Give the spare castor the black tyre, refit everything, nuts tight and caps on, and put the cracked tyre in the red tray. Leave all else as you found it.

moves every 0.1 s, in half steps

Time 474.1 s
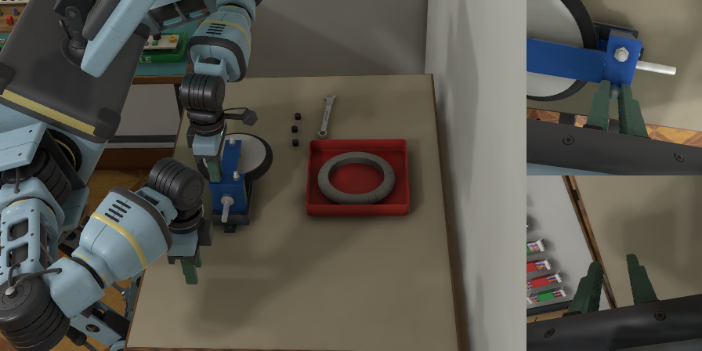C541 R448791516500600500508500600030e395748461 L453800592500600500478500403012e468731666

L500500500500616500500e504518498
L500500500500616500500
L500500500500616500500
L500500500500616500500
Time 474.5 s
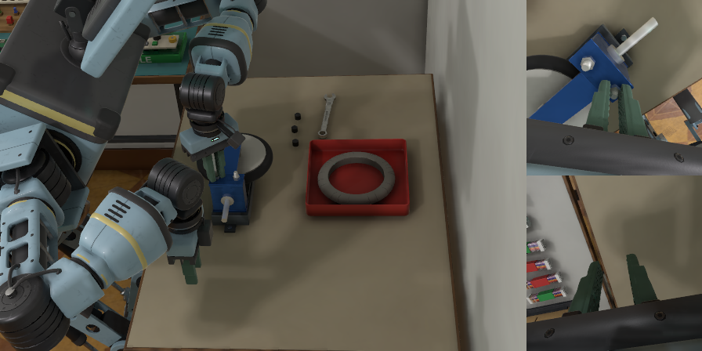C541 R448791516500600500508500600030e395749461 L453800592500600500411500455012e469736667

L500500500500616500500
L500500500500616500500e503514500
L500500500500616500500
L500500500500618500500
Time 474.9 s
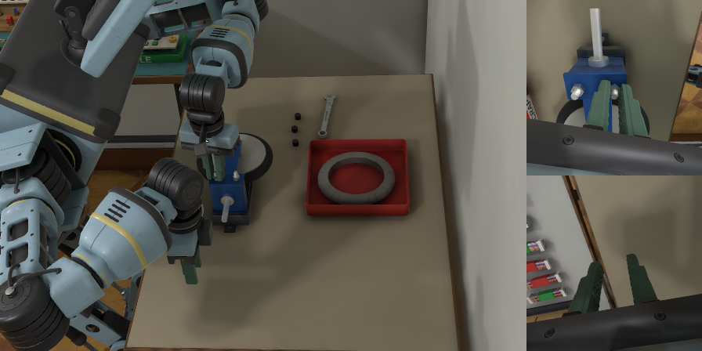C541 R448791516500600500508500600030e395748461 L452800592500600500409500540012e470740667

L500500500500618500500
L501500498500618500500e503508503
L501500498500616500500
L501500498500616500500
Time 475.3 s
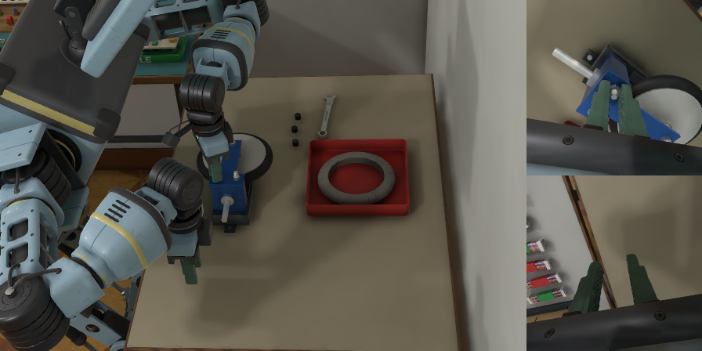C541 R448791516500600500508500600030e395749461 L452800592500600500474500597012e470743667

L501500498500616500500
L501500498498616499500
L501500498500618500500e502510501
L501500498500616500500
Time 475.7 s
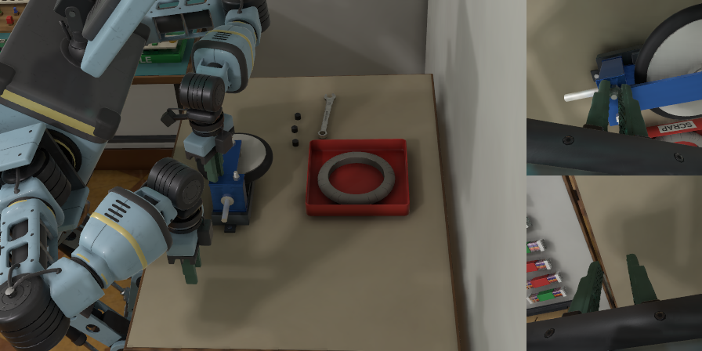C541 R448791516500600500508500600030e395749461 L452800592500600501559500581012e471746667

L501500498500616500500
L503500497500616500500e502508501
L501500496499608502500
L500500497498568499500
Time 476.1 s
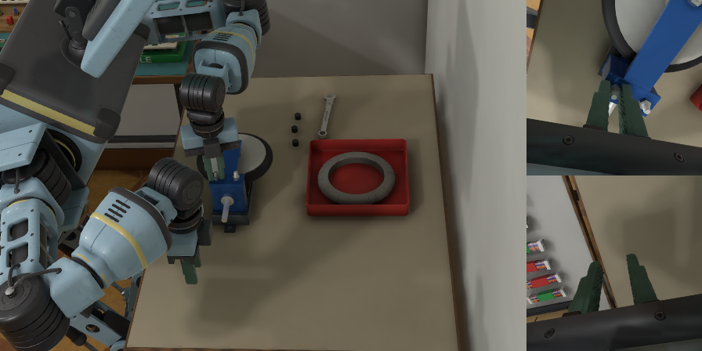C541 R448791516500600500508500600030e395749461 L453800593500600501600500509012e471748667

hold
L500498497499504502500
hold
hold
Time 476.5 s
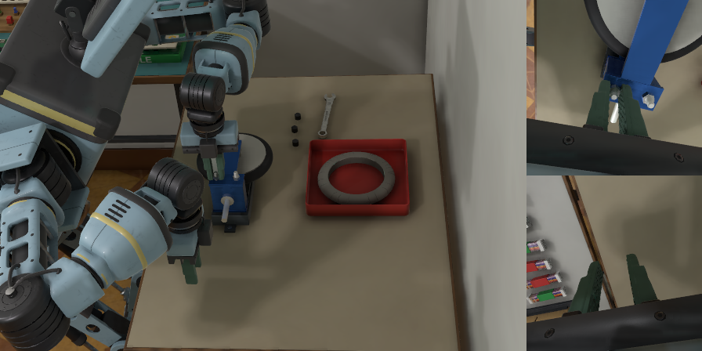C541 R448791516500600500508500600030e395749461 L453800593500600500600500498012e471749667

L500500497500450500510
L501500498500402500500e499484502
L500500500500384500500
L500498500500384500500
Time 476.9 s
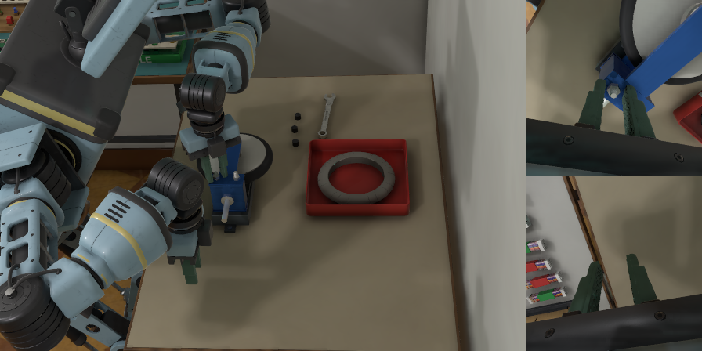C541 R448791516500600500508500600030e395749461 L453800592500600500585500553022e471747667

L500500500499386502500
L500500500500386500500
L499500502500384500500
L500500500500386500500e499484504
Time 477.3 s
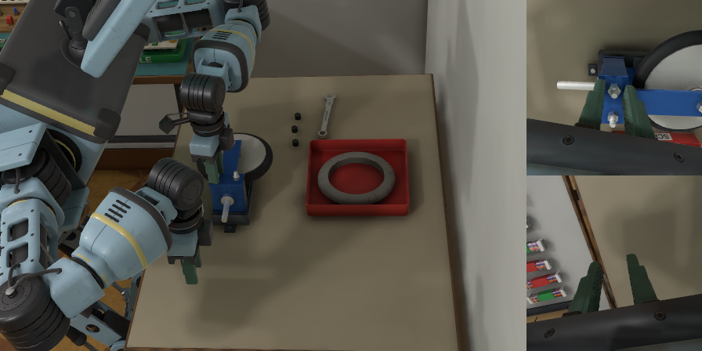C541 R448791516500600500508500600030e395749461 L453800592500600500514500599022e470745667

L500500500500386500500
L500500500500386500500
L500500500500384500500
L500500500500386500500e497482500
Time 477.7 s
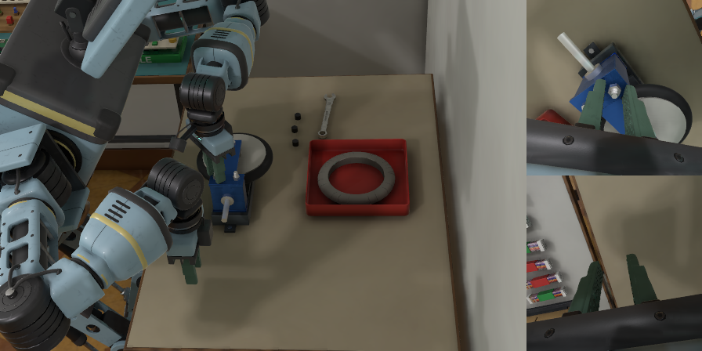C541 R448791516500600500508500600030e395749461 L453800592500600500433500574022e470742667

L500500500500384500500
L500500500500384500500
L500502500500386500500e496480499
L500500500500386500500
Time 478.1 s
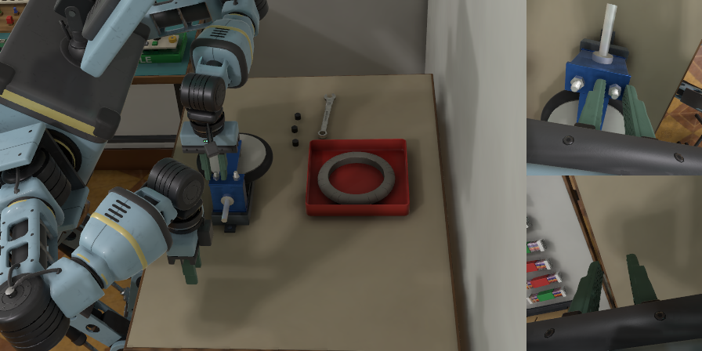C541 R448791516500600500508500600030e395749461 L453800592500600500400500497022e469738667

L500498500500384500500
L500498500500386500500
L500500500500386500500
L500502500500386500500e494478498
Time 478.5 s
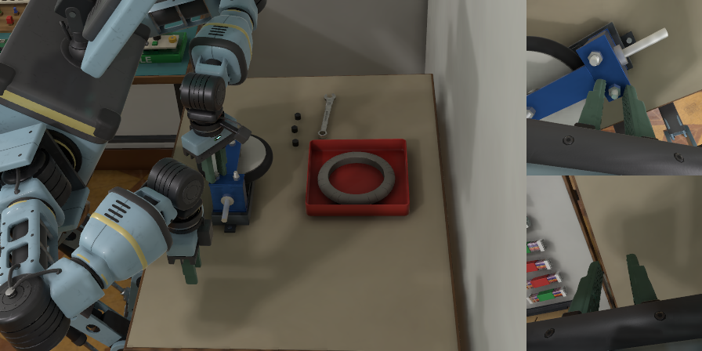C541 R448791516500600500508500600030e395749461 L453800592500600500438500421022e468734667

L500500500500386500500
L500500500500384500500
L500500500500386500500
L500500500500402500478
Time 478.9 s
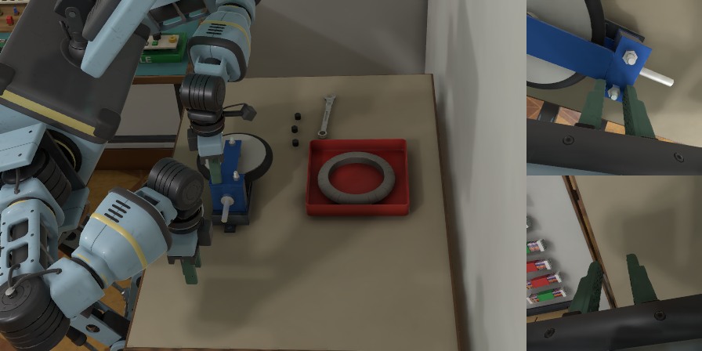C541 R448791516500600500508500600030e395749461 L453800592500600500520500402022e467730666

L500500500500480500500e497490500
L500500500500568500500
L500500500500608500500
L500500500500616500500
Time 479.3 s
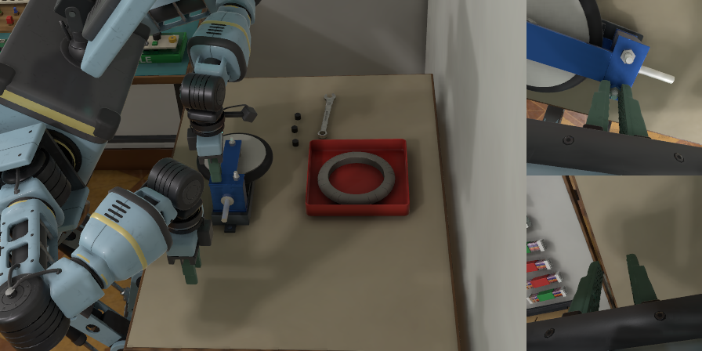C541 R448791516500600500508500600030e395749461 L453800592500600500493500400012e467731666

L500500500500614500500
L500500500500614500500e504516501
L499500502500616500500
L500500503500616500500
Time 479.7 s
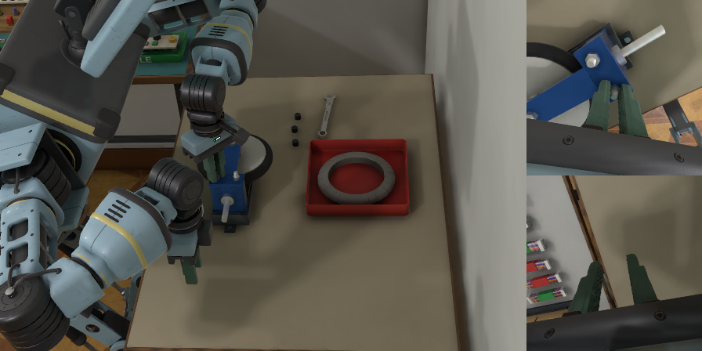C541 R448791516500600500508500600030e395748461 L453800592500600500419500441012e469736667

L500500503500612500500
L500500503500614500500e503514503
L502500501500616500500
L502500501500614500500
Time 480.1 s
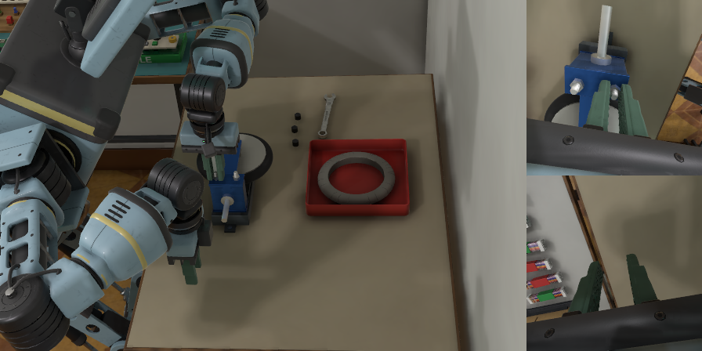C541 R448791516500600500508500600030e395749461 L453800592500600500403500524012e470740667

L502500501498614499500
L502500501498614499500e502510504
L502500501500616500500
L502500501500614500500
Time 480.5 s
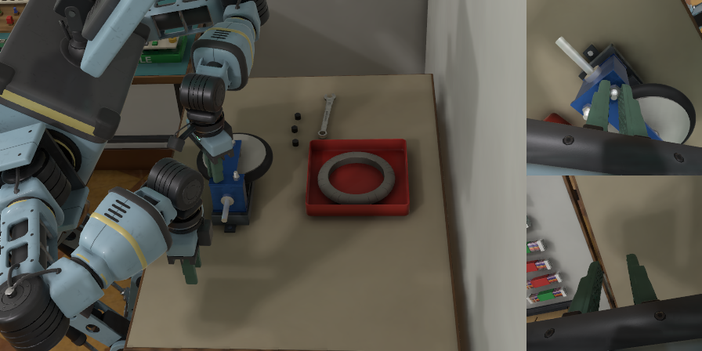C541 R448791516500600500508500600030e395748461 L452800592500600500456500590012e470743667

L502500501498614499500
L503500500498614499500
L503500500500612500500e502506504
L503500500500614500500
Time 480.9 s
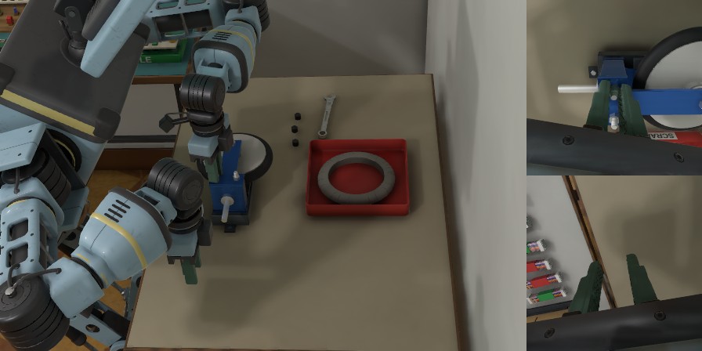C541 R448791516500600500508500600030e395749461 L452800592500600500540500592012e470746667

L503500500498614499500
L503500500498616499500
L501500498500614500500e502508501
L501500498500608500500
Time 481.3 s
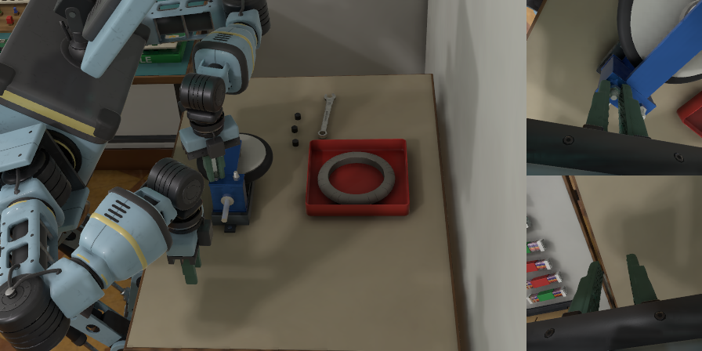C541 R448791516500600500508500600030e395749461 L453800593500600500596500529012e471748667

L501500498500566500500
L501500498500522500500
hold
hold
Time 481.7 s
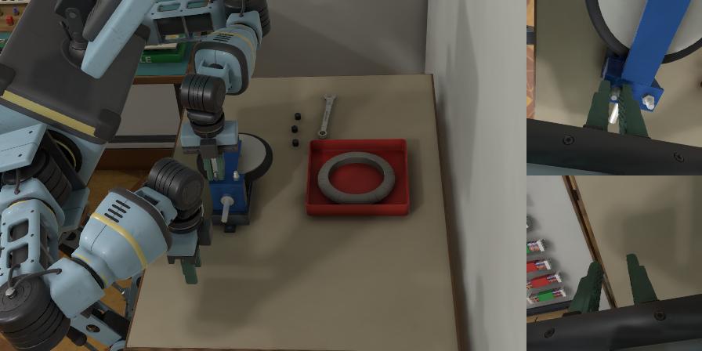C541 R448791516500600500508500600030e395749461 L453800593500600501600500499012e471749667

L501500498500452500510
L501500498500402500500e499486502
L501500498500384500500
L500500500500386500500
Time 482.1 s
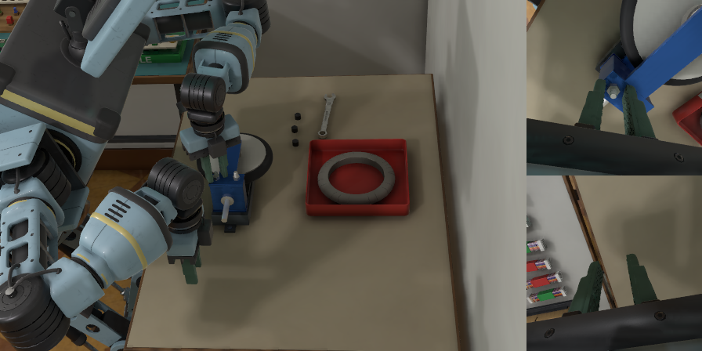C541 R448791516500600500508500600030e395748461 L453800592500600500584500554022e471747667

L499500502500386500500
L499500502500384500500e499486502
L500500500500386500500
L500500500500384500500
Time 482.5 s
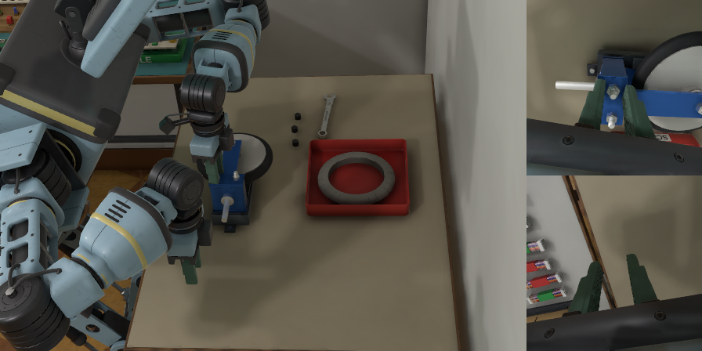C541 R448791516500600500508500600030e395749461 L453800593500600500513500599022e470745667

L500500500500384500500
L500500500500384500500e499484502
L500500500500386500500
L500500500500386500500
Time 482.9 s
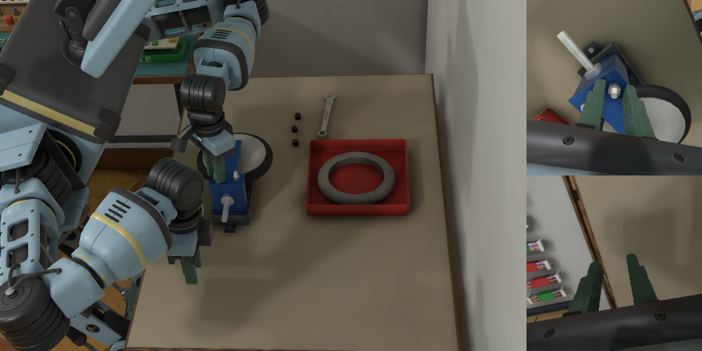C541 R448791516500600500508500600030e395749461 L453800593500600500432500573022e470742667

L500500500500386500500e497484500
L500500500500386500500
L500500500500386500500
L500500500500386500500e496480499
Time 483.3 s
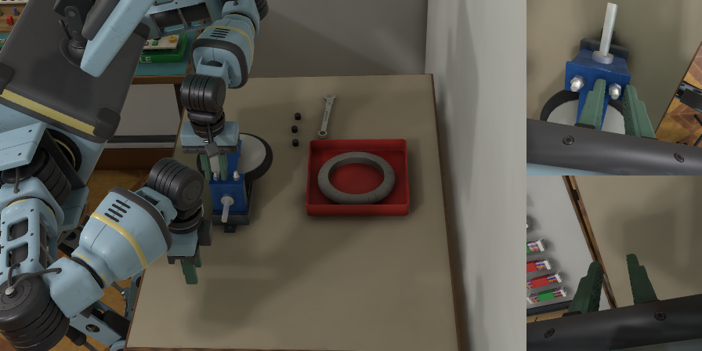C541 R448791516500600500508500600030e395748461 L453801593500600500400500496022e469739667

L500498500500384500500
L500500500500384500500
L500500500500384500500
L500500500500386500500
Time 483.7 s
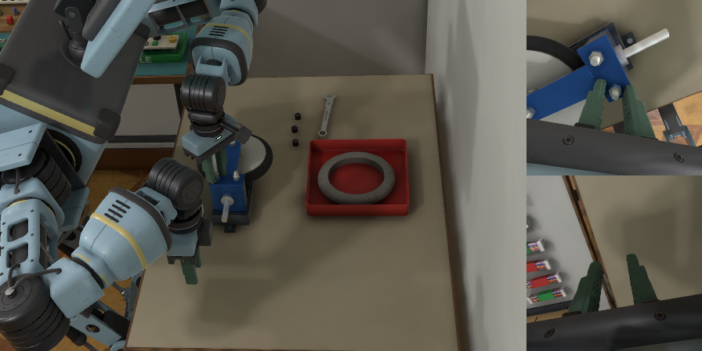C541 R448791516500600500508500600030e395749461 L453800592500600500439500421022e469735667

L500500500500384500500e493474496
L500500500500384500500
L500500500500386500500
L500500500500402500478
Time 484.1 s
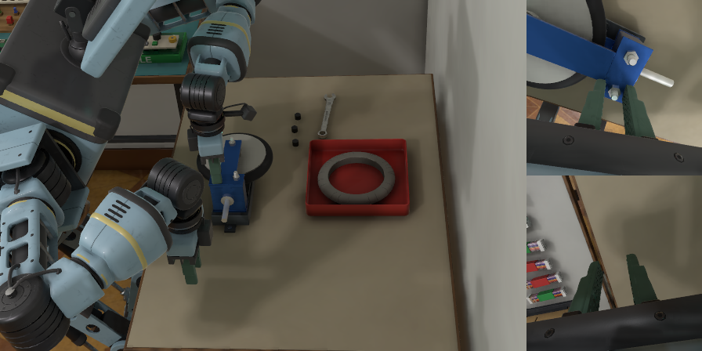C541 R448791516500600500508500600030e395749461 L453800592500600500522500402022e467730666

L500500500500482500500
L499500502500568500500
L499500502500608500500e506520502
L499500502500616500500
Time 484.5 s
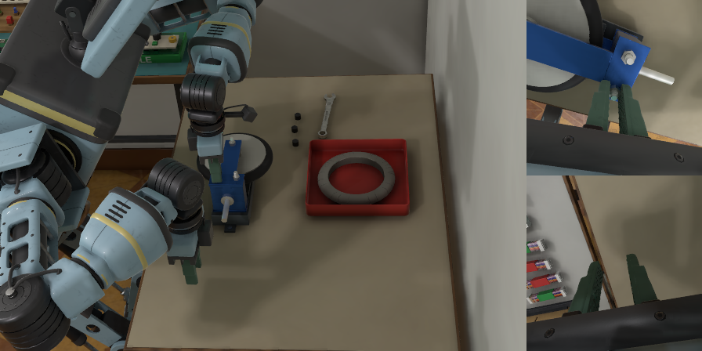C541 R448791516500600500508500600030e395749461 L453800592500600500495500400012e468732667

L499500502500616500500
L499500502500616500500
L500500503500616500500e503512503
L500500503500618500500
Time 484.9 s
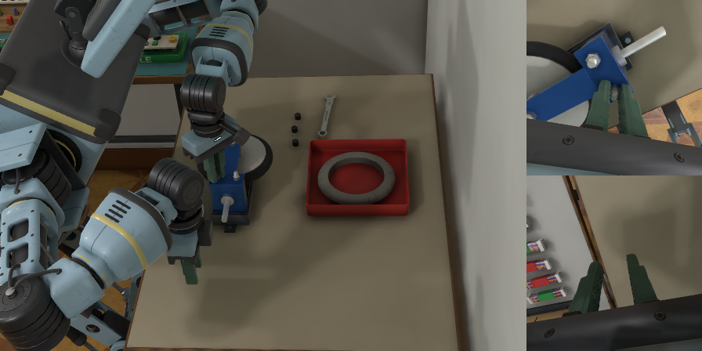C541 R448791516500600500508500600030e395749461 L453801592500600500420500440012e469736667

L500500503501616498500
L500500503501614498500
L500500503500616500500
L502500504500616500500
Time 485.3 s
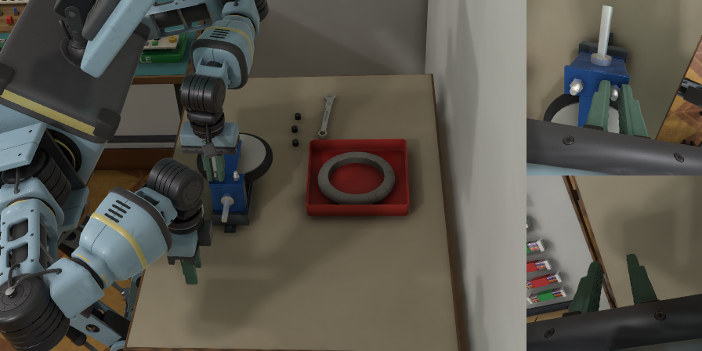C541 R448791516500600500508500600030e395748461 L452801592500600500403500523012e470740667

L502500504500616500500e502512504
L502500504500616500500
L503500503498616499500
L503500503498616499500
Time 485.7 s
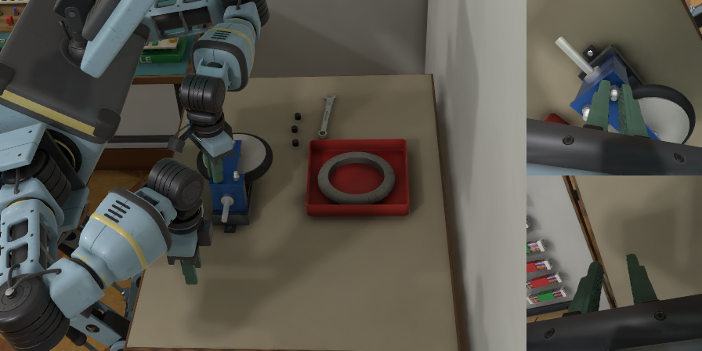C541 R448791516500600500508500600030e395749461 L452801592499600500455500589012e470743667

L503500503498616499500e500506500
L503500503500614497500
L504500501498614499500
L504500501500616500500
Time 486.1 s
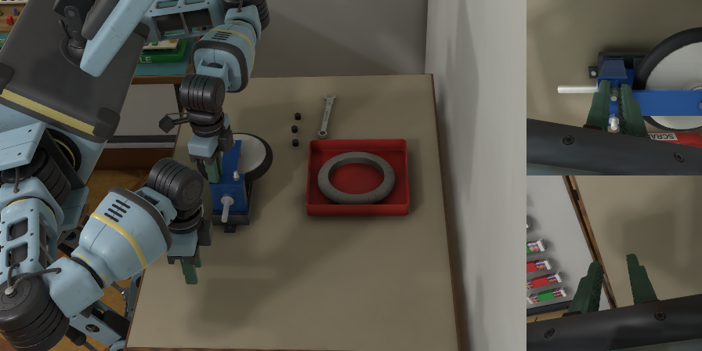C541 R448791516500600500508500600030e395748461 L452801592499600500540500592012e470746667

L503500500498616499500
L503500500498614499500
L503500500498614499500
L501500498498606499500e500502497
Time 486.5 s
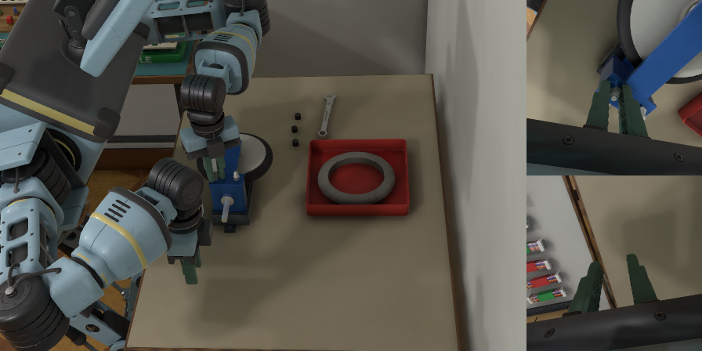C541 R448791516500600500508500600030e395748461 L453801593499600500596501528012e471749667

L501500498498566499500
L501498498498524499500
hold
hold
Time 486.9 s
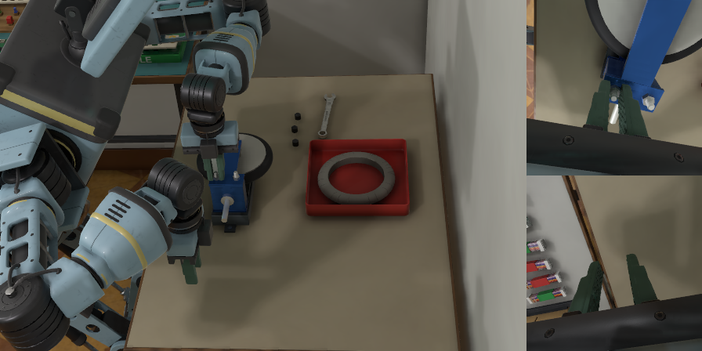C541 R448791516500600500508500600030e395749461 L453801593500600500600500499012e471749667

L501498498500452500510
L501498498500402500500
L500500500500386500500
L499502502500386500500e499486502
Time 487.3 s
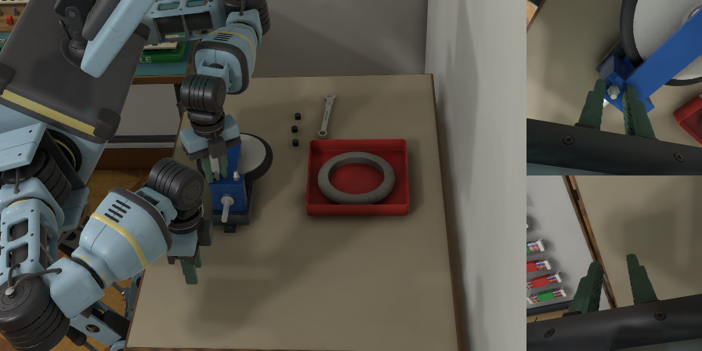C541 R448791516500600500508500600030e395749461 L453801592500600500585500553022e471748667

L499500502500384500500
L500500500500386500500
L500500500500386500500
L500500500500384500500
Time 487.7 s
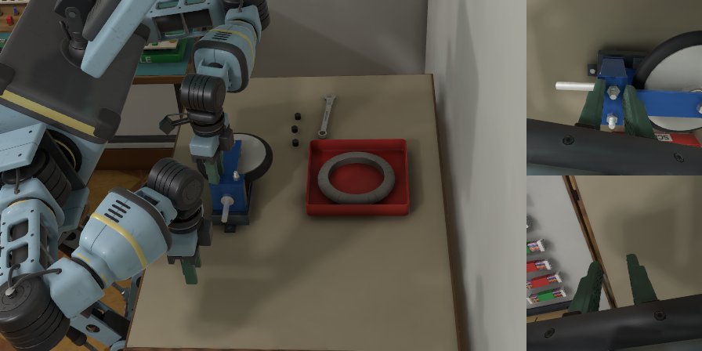C541 R448791516500600500508500600030e395749461 L453801593500600500514500599022e470745667

L500500500500384500500e499484504
L500500500500386500500
L500500500500386500500
L500500500500384500500
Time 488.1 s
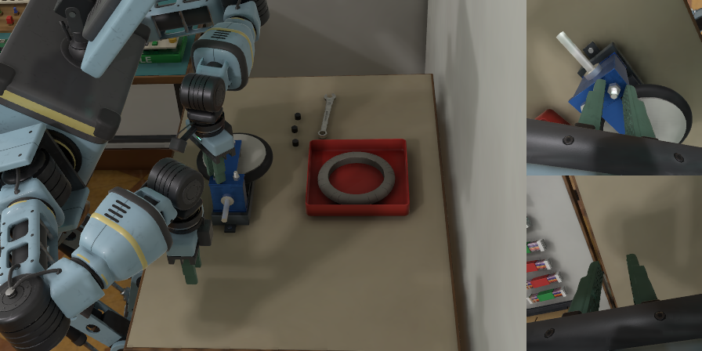C541 R448791516500600500508500600030e395749461 L453801593500600500433500574022e470742667

L500500500500384500500e497484497
L500500500500386500500
L500500500500384500500
L500500500500386500500e497484503
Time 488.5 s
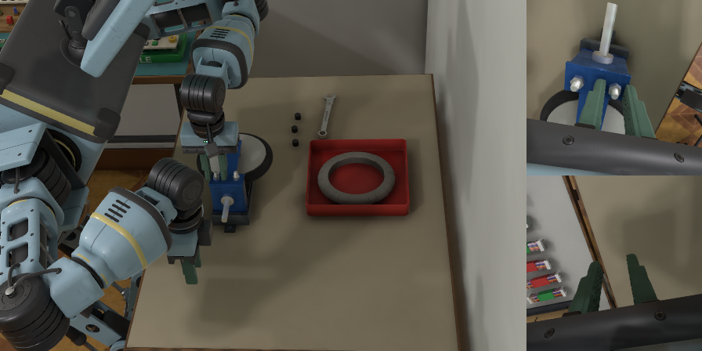C541 R448791516500600500508500600030e395748461 L453801593500600500400500496022e470739667

L500500500500386500500
L500500500500386500500
L500500500500386500500e496480499
L502500501500384500500
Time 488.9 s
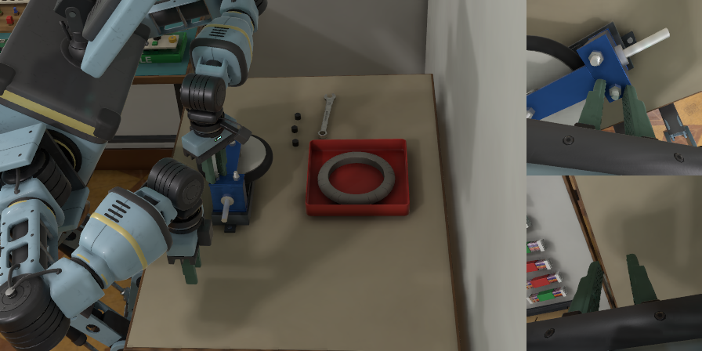C541 R448791516500600500508500600030e395749461 L453801592500600500439500421022e469735667

L502500501500386500500
L500500500500386500500e493474499
L500500500500386500500
L500500500500400500478
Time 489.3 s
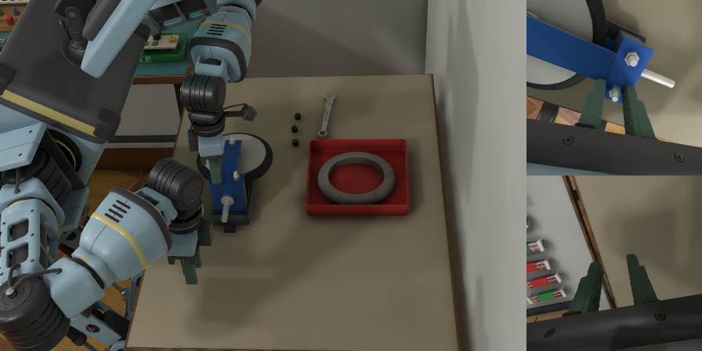C541 R448791516500600500508500600030e395749461 L453801593500600500521500402022e467730667

L500500500500480500500
L500500500500562500500
L499500502500602500500
L499500502500610500500e504516501
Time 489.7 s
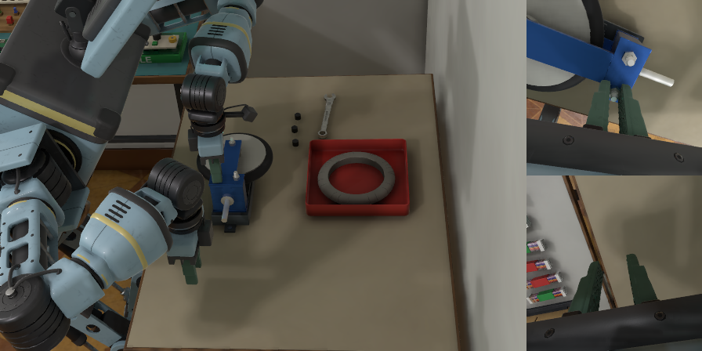C541 R448791516500600500508500600030e395749461 L453801592500600500498500400012e468732667

L499500502500610500500
L497500503500610500500
L499500504500610500500
L499500504501610498500
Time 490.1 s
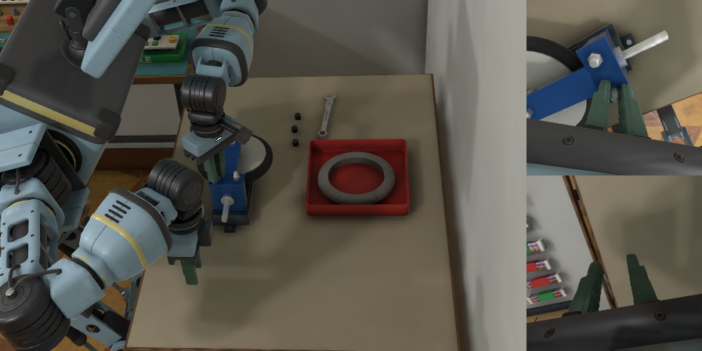C541 R448791516500600500508500600030e395749461 L453801592500600499425499434012e469736667

L499500504501610498500
L500500506501610498500e503514503
L500500506501610498500
L500500506501608498500
